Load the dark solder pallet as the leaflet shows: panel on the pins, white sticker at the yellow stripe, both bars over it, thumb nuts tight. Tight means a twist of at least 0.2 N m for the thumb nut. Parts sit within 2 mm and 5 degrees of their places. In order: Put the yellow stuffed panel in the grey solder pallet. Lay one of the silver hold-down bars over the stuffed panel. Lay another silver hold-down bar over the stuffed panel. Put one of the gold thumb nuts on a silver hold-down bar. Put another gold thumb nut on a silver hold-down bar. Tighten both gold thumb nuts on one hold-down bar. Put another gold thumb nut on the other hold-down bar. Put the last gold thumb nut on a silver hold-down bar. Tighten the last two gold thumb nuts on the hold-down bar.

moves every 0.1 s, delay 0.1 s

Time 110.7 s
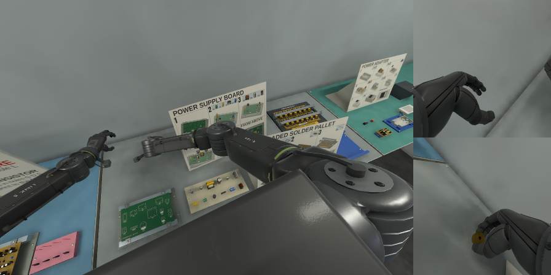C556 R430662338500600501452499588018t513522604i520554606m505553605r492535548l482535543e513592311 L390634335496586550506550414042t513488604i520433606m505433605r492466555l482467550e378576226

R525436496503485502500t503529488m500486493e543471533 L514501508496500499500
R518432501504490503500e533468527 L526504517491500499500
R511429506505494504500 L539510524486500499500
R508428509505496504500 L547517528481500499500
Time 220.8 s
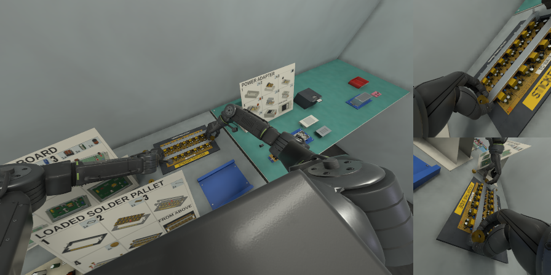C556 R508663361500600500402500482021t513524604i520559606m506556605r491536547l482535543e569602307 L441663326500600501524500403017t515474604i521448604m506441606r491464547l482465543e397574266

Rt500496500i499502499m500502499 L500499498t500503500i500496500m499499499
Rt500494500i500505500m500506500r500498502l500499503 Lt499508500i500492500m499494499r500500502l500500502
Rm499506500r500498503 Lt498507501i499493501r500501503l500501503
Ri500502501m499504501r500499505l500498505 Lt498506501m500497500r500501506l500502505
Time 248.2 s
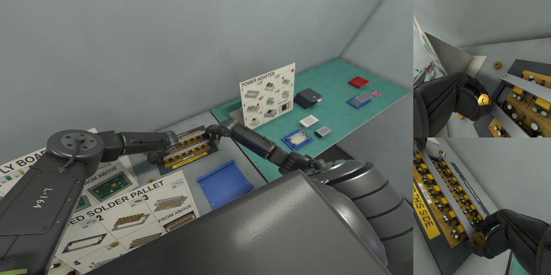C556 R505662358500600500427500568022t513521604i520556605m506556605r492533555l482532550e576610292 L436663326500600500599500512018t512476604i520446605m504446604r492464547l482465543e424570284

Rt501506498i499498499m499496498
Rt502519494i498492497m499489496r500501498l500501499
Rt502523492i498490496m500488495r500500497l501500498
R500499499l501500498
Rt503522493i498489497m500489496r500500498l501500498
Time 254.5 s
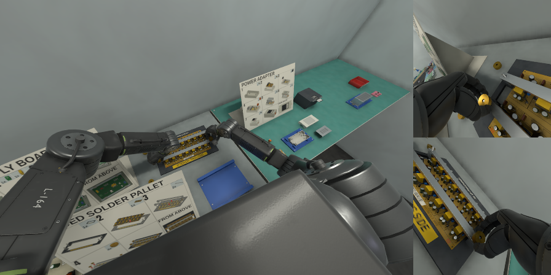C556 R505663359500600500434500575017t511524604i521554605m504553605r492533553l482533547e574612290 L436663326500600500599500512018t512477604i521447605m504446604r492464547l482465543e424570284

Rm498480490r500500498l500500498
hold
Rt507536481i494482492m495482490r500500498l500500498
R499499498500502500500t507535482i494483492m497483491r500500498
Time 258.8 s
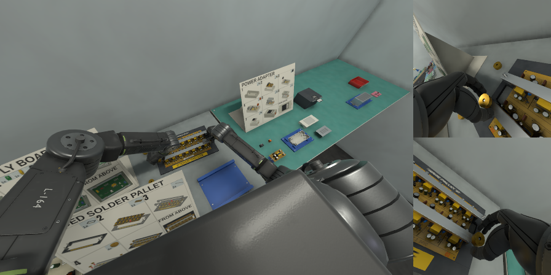C556 R505662359500600500471500596034t512516604i520563605m506563605r492533555l482533550e565619282 L436663326500600500599500512032t513483605i519439605m506439605r491465548l482466544e424570284

Lr500501504l500501504
Lr500500503
Lr500500502
Lr500500502l501500501
Ll501500501
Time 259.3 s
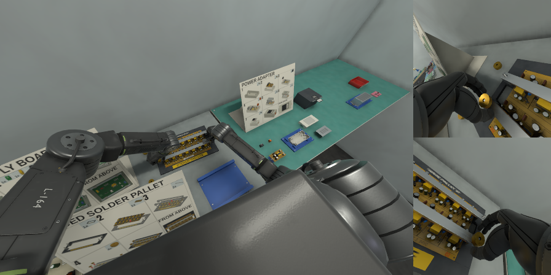C556 R505662359500600500471500596034t512516604i520563605m506563605r492533555l482533550e565619282 L436663326500600500599500512034t513485605i520438605m505437606r491466553l482467549e424570284

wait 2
R499483499501499500500 L500482499500501501500e499483504
R498468498503497501500 L500465499500503502500e499465508
R495460494507492503500 L500448500500508505500e502447511
R490464489510486504500 L499440500499514509500e506440510
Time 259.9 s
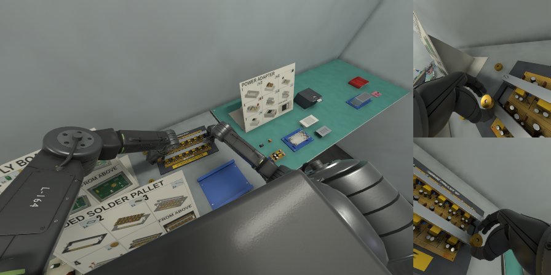C556 R505659359500600501470499595034t512516604i520563605m506563605r492533555l482533550e566618283 L436659326499600500599501511034t513485605i520438605m505437606r492466555l482467550e424566285

R485475483513482506500 L495437503499518512500e510437507
R479485479514480507500t500497500i500503500m500503500 L491437507500521514500t499502500i500497500m500497500e510439503
R475492476514480508500t500496500i500504500m500504500 L487438511500522514500t499503500i500496500m500496500e507444499
R473495475513479508500t500497500 L484439513501522514500i500496500e503448495
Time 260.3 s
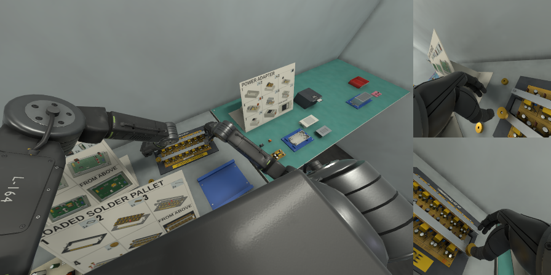C556 R501649356494599512456486589036t512515604i520563605m506563605r492533555l482533550e572617281 L435640327489599501599511495035t513485605i520437605m505437606r492466555l482467550e426547287

R472496474513479509500 L482440514502521514500t500502500
R472497474512478510500 L482440515503521514500
R471498473511478510500 L483440515504522513500
R471498474509477510500 L483441515505522513500
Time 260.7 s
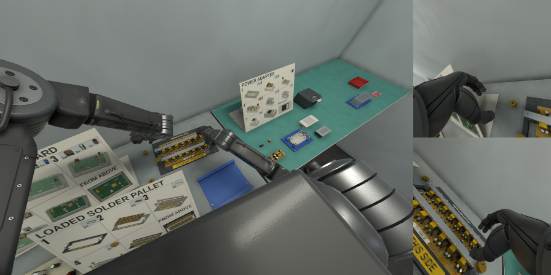C556 R494649350483596522441472576041t512512604i520566605m506567605r492533555l482533550e576616278 L431625331477597506594524475041t512487605i520434605m505434606r492466555l482467550e426531285

R469498473507477509500 L483441515506522513500e495456480
R468498473505476507500 L482441514507522512500e495457478
R467498473503475505500 L483443514507521511500
R466498472501474503500 L484447512507519510500e486468476
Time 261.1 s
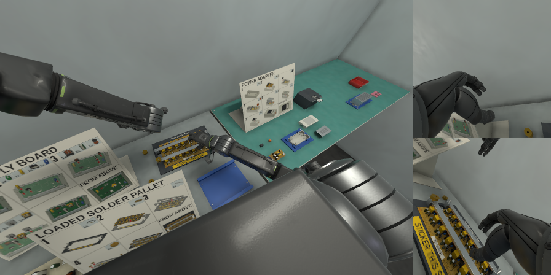C556 R484648342468591526428459557042t512512604i520566605m506567605r492533555l482533550e579614280 L425606337467593518581538456042t512488605i520433605m505434606r492466555l482467550e424517280

R465499472500473502500 L488461509506514508500e483482481
R465499472500473501500 L492476505504509505500e484493488
R466500473500473500500 L496489502e489500494
R466500473499474500500
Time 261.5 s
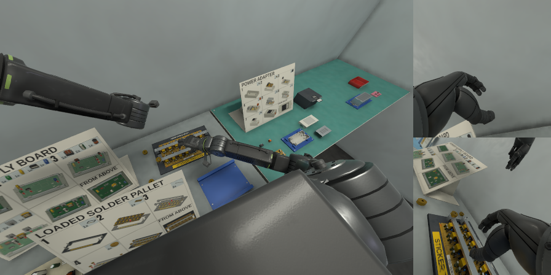C556 R473647333459589518417455534042t512512604i520566605m506567605r492533555l482533550e578608293 L420591342462587531567549444042t512488605i520433605m505433606r492466555l482467550e420509273

R466501472499474499500
R465502472499474499500
R465504473500474497500
R467506476501475494500e445454551
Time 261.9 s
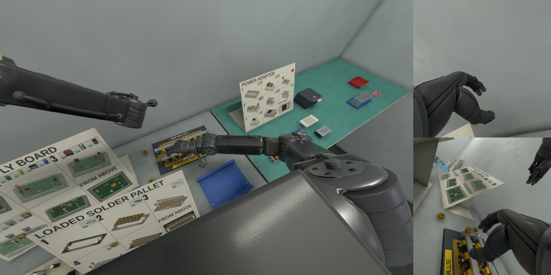C556 R461648324455589505411455510042t512512604i520566605m506567605r492533555l482533550e571599308 L420589342462586533565550443042t512488605i520433605m505433606r492466555l482467550e418509272

R469507479502476490500e447470533
R470506478502477488500e449487517
R469505475503477487500
R469505475503477486500
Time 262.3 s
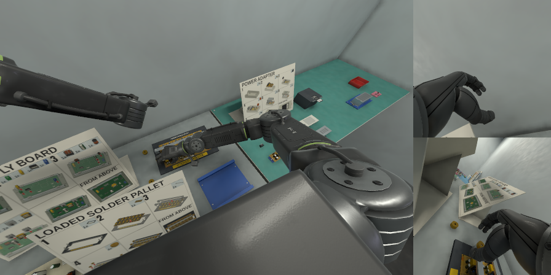C556 R450651315463593494409462483042t512512604i520566605m506567605r492533555l482533550e555588321 L420589342462586533565550443042t512488605i520433605m505433606r492466555l482467550e419509272

R469507476505478486500
R470508476506479486500
R470509477507479486500
R471510477508479486500
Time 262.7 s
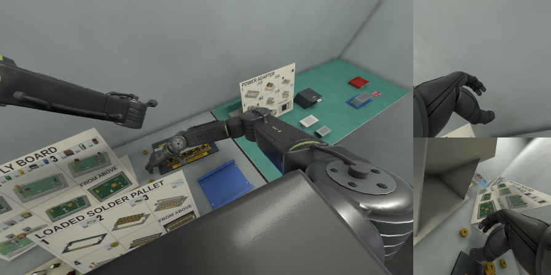C556 R441653308478597490411476460042t512512604i520566605m506567605r492533555l482533550e539588322 L420589342462586533565550443042t512488605i520433605m505433606r492466555l482467550e419509272

R472511478509480486500
R475510479510482487500
R482507484508487491500
R489504489505492494500
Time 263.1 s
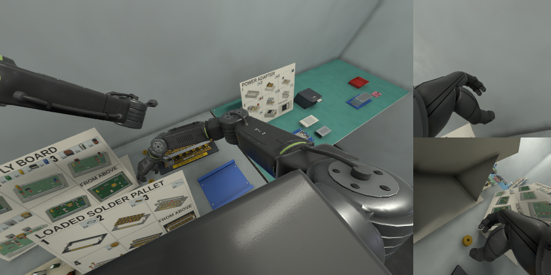C556 R434656303493600495419491442042t512512604i520566605m506567605r492533555l482533550e521587318 L420589342462586533565550443042t512488605i520433605m505433606r492466555l482467550e419509272

hold
hold
hold
hold
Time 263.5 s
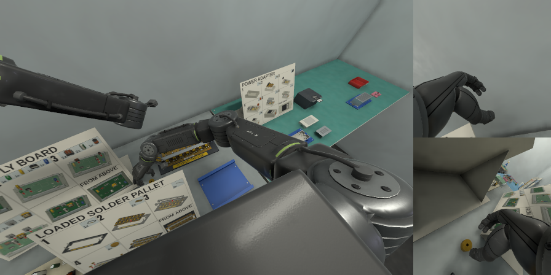C556 R430658300500600500424500435042t512512604i520566605m506567605r492533555l482533550e515586316 L420589342462586533565550443042t512488605i520433605m505433606r492466555l482467550e419509272

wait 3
R502499500 L502499499
hold
R502500500
hold
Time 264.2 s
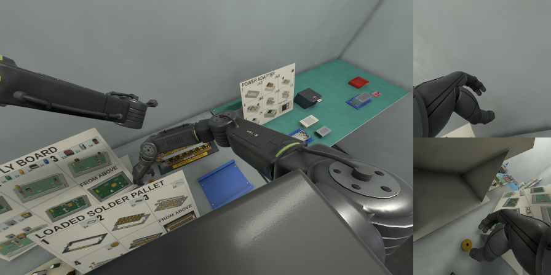C556 R430658300500600500424500435042t512512604i520566605m506567605r492533555l482533550e515586316 L420589342462586533565550443042t512488605i520433605m505433606r492466555l482467550e419509272

hold
R501499499 L501499499
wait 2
R502510499t500501500i500499500m500499500e497504496
R503521499e495510491
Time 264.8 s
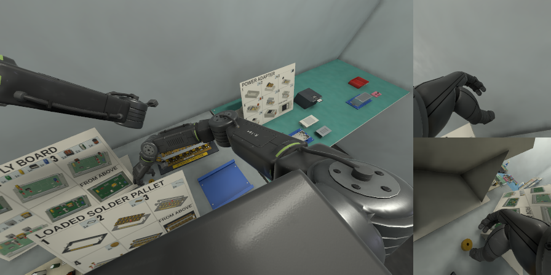C556 R431658300500600500424500435042t512512604i520566605m506567605r492533555l482533550e515586316 L420589342462586533565550443042t512488605i520433605m505433606r492466555l482467550e419509272

R503528499
R502527499
R501523499
R502520499
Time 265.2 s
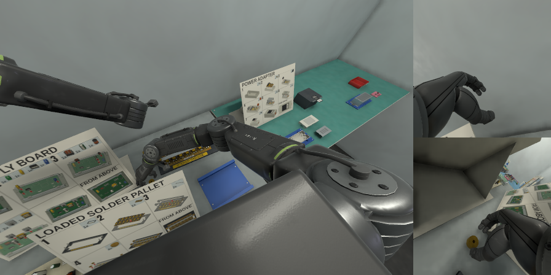C556 R431665300500600500424500435040t512513604i520566605m506566605r492533555l482533550e514590313 L420589342462586533565550443042t512488605i520433605m505433606r492466555l482467550e419509272

R501513499
hold
R501502499
Rt500503500i500497500m500498500
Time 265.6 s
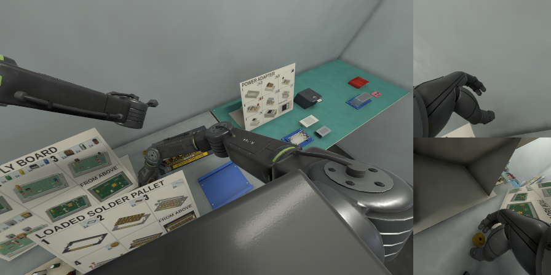C556 R431670300500600500424500435040t512513604i520566605m506566605r492533555l482533550e513593310 L420589342462586533565550443042t512488605i520433605m505433606r492466555l482467550e419509272

Rt500505500i500495500m500496500
Rm500496500
Rt500504500i500496500m500496500
Rt500504500i500496500m500496500
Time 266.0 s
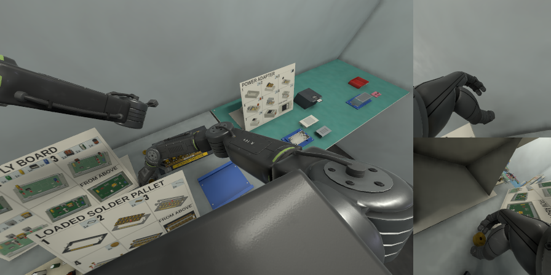C556 R431671300500600500424500435032t513517604i520561605m506562605r492533555l482533550e513593310 L420589342462586533565550443042t512488605i520433605m505433606r492466555l482467550e419509273

Rt500504500i500496500m500496500
Rt500504500i500496500m500496500
Rt500504500i500496500m500496500
Rt500499500i500496500m500496500
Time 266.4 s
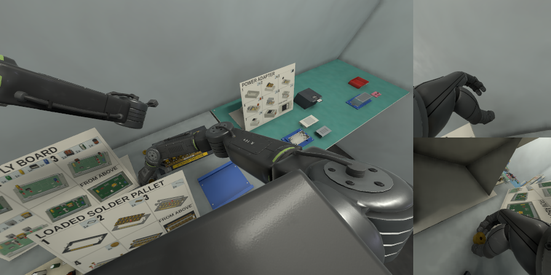C556 R431671300500600500424500435024t513521605i520557605m506558605r492533555l482533550e513593310 L420589342462586533565550443042t512488605i520433605m505433606r492466555l482467550e419509272

Rt500499500i500498500m500501500
Rt501512497i499496499m499496499r500500499l501500499
Rt502524492i499492497m499492496r500500498l501500498
Rt502523492m499490496r500500497
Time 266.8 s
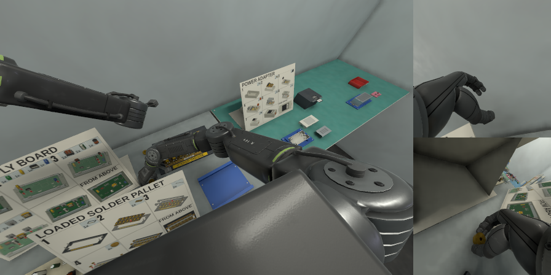C556 R431671300500600500424500435021t513521605i520554605m505557605r492533555l482533550e513593310 L420589342462586533565550443042t512488605i520433605m505433606r492466555l482467550e419509273

Rt502519494i499492497l501500498
Ri499491497m500489496r500500498l501500498
Rr500500498
Rr500500498l500500498
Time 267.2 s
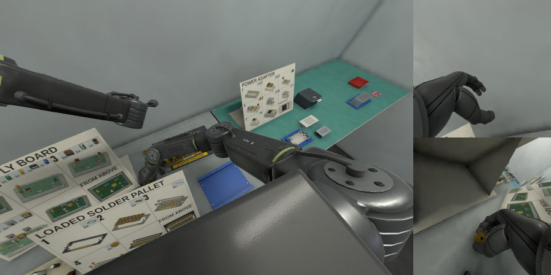C556 R431671300500600500424500435018t513525604i520554605m505556605r492533552l483533548e513593310 L420589342462586533565550443042t512488605i520433605m505433606r492466555l482467550e419509272

hold
Rr500500498l500500498
R501496499
R501481500499500502500
R502465502498502503500r500501498l500501499
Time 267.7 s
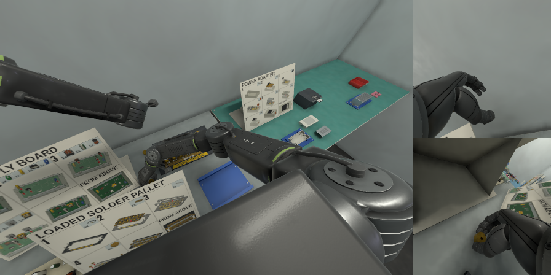C556 R431671300500600500424500435018t513525604i520553605m505556605r492533550l482533545e513593310 L420589342462586533565550443042t512488605i520433605m505433606r492466555l482467550e419509272

R508456508494505508500
R516457515490508512500t502520493i498491497l500501499e544493523
R525465524487510517500t502523491i498489497m499487495r500501499l500501499e556504518
R531472531486511519500t502526489i498488496m499486494
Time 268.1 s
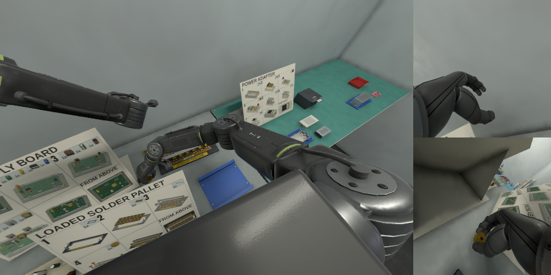C556 R433660301494600496422492438018t513525604i520553605m505556605r492534548l482534544e521589317 L421589342462586533565550443042t512488605i520433605m505433606r492466555l482467550e419509273

R536478537486512520500t503527489i498487496r500501499l500501499
R540481541487513520500m500486494r499501500 L501501499
R544484545489514519500 L498514499498499497500
R548487549491516517500e557516487 L496530499496498495500e488525509
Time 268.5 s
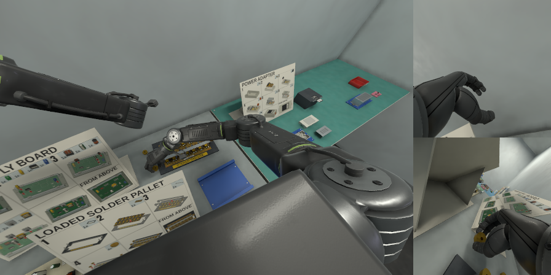C556 R441651311473595483419468451017t513525604i520553605m504556605r492535547l482535543e539593319 L420589342462586533565550443042t512488605i520433605m505433606r492466555l482467550e419509272

R551489552494517513500e552508489 L494546500493497492500e481538512
R552491555497517508500e548500493 L492557500492497490500e475550512
R553494556499518504500e542495495 L491563500491496489500e475555510
R553496556499518501500 L490566499491496488500e478555508
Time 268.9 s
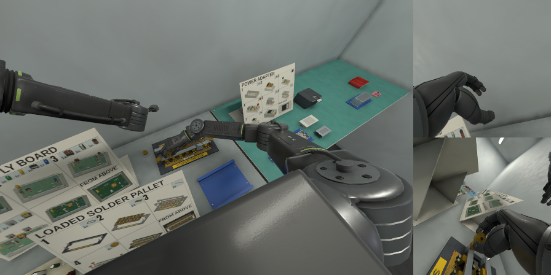C556 R455647327456588483418452467017t513525604i520553605m505556605r491535547l482535543e557596315 L419600342467591527570542442042t512488605i520433605m505433606r492466555l482467550e414518275

R553497555500518500500 L490566498491496488500e479558505
R552498554500518498500t502524491i498489496m500487495r500501499 L491566498492496488500e484558504
R550499553501517492500t501521492i498491496m500489495 L491567498492496488500
R546499551502517486500t501519493i498492497m500490496 L491567499492497488500e489561499
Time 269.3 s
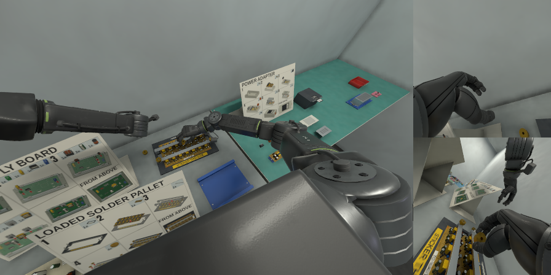C556 R472646344452587491414451484017t513525604i520553605m505556605r491536547l482535543e568594314 L416621342478596516577527442042t512488605i520433605m505433606r492466555l482467550e407536277

R542500548502515481500 L490567499492497488500e489564494
R539502544501514479500t502520493i499491497m500489496 L490566499492497488500e492566492
R535505541500513477500t503523491i499490496m499488495 L489563499493496488500e496562489
R532509537500513476500t503526489i498488496m499486494 L490557498494496489500e503552493
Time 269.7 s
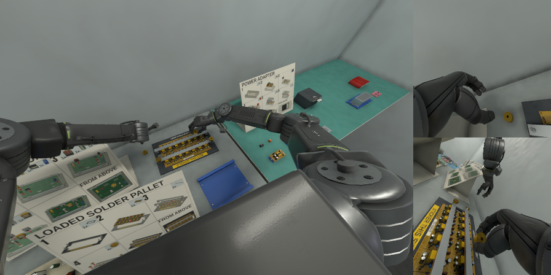C556 R486647360466594499406466498017t512524604i520553605m506556605r491536547l482535542e573586317 L414642342490599506581512443042t513488605i520433605m505433606r492466555l482467550e404554276

R527516533499512476500t503527489 L493541498
R522521526499511478500m500485494 L496525498
R515518518499508483500 L499510499500500498500
R508511509500505489500 L500503499
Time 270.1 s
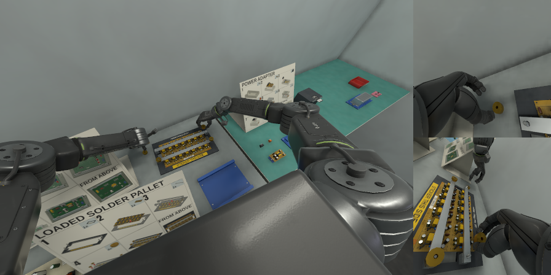C556 R496652371490600500401490511017t512525604i519553605m505556605r491536547l482535542e570580321 L412657341499600500584501446042t513488605i520433605m505433606r492466555l482467550e405567274

hold
hold
R500500499t503520493i499492497m499489495
Rt503519494m499489496
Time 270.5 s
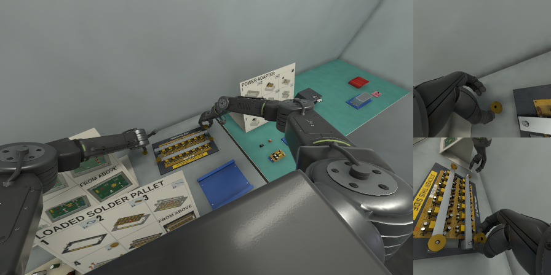C556 R498655374500600500401500516017t512525604i519553605m506556605r491536547l482535542e567579323 L412658342500600500584500446042t512488605i520433605m505433606r492466555l482467550e405568274

hold
hold
hold
hold
